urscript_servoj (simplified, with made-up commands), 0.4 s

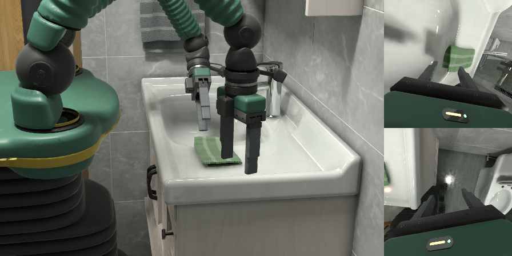R joints 7 21 3 119 -2 40 -21, 431 -229 914, 0 0 -100, 31 -95 0, 80. L joints 36 55 7 92 34 65 -57, 459 254 833, -3 -70 -71, -3 -71 70, 62. Torso joints 613. Base. Camera 134 -1317 1376, 17 93 -33, 98 -18 1
right: servoj([0.1271, 0.3639, 0.0501, 2.0797, -0.0338, 0.6954, -0.3663])
right: rq_move(70)
left: servoj([0.6200, 0.9654, 0.1159, 1.6107, 0.5996, 1.1268, -0.9974])
left: rq_move(112)
set_torso([0.613])
set_base([0.000, 0.000, 0.0000])

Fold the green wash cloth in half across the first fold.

right: servoj([0.1291, 0.3645, 0.0501, 2.0800, -0.0331, 0.6947, -0.3691])
left: servoj([0.7019, 1.2518, 0.1976, 1.4388, 0.6553, 1.2750, -1.0884])
